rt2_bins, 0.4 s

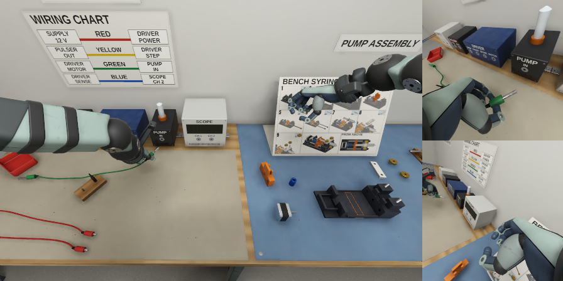R 541 -237 251, -19 40 -90, 90 43 0, 11, tips 14 23 90, 15 56 91, 5 37 63, -9 34 55. L 534 210 78, 29 -43 -85, -43 -86 29, 4, tips 15 -27 90, 15 -49 91, 5 -37 53, -9 -36 47. Base. Head 0 45. Camera 134 -1 570, 70 0 -71, 0 -100 0

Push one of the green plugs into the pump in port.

0 129 128 128 128 128 128 219 128 128 128 128 128 128 128 128 128 128 128 128 163 129 100 115 134 162 255 129 126 128 128 130 127 128 128 128 128 128 128 128 128 128 128 128
